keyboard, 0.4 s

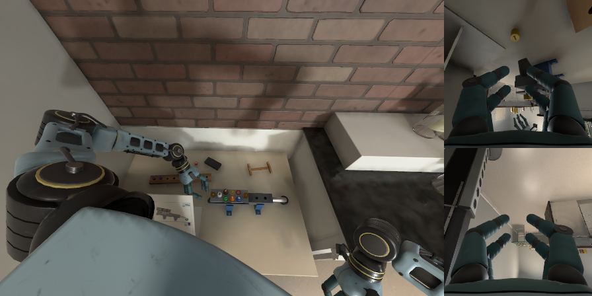R 301 553 -90, -14 76 -63, 98 0 -22, 26, tips 18 -21 131, 19 21 131, -19 20 131, -19 -21 131. L -93 675 266, 46 77 -43, 68 1 74, 26, tips 18 21 131, 19 -21 131, -19 -20 131, -19 21 131. Base. Camera 1616, 0 80 60, 100 0 0

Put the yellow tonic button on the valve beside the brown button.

L> a3 f10 w1 q3 x1
